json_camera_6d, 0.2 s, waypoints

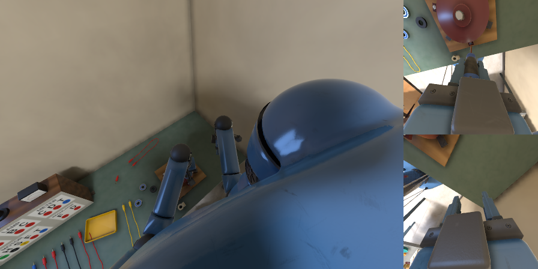R 96 78 855, 0 56 83, 4 -83 56, 52. L -76 195 752, 0 56 83, 97 -20 13, 30. Base. Camera 951, 0 -56 -83
{"right": {"position": [0.096, 0.078, 0.855], "rotation": [-0.999, -0.035, 0.024, 0.042, -0.825, 0.563], "gripper": 0.052}, "left": {"position": [-0.076, 0.195, 0.752], "rotation": [-0.244, -0.803, 0.543, 0.970, -0.205, 0.134], "gripper": 0.030}, "base": [0.000, 0.000, 0.000]}

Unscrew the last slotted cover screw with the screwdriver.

{"right": {"position": [0.096, 0.078, 0.855], "rotation": [-0.999, -0.035, 0.024, 0.042, -0.826, 0.563], "gripper": 0.052}, "left": {"position": [-0.077, 0.195, 0.752], "rotation": [0.273, -0.797, 0.539, 0.962, 0.228, -0.151], "gripper": 0.020}, "base": [0.000, 0.000, 0.000]}
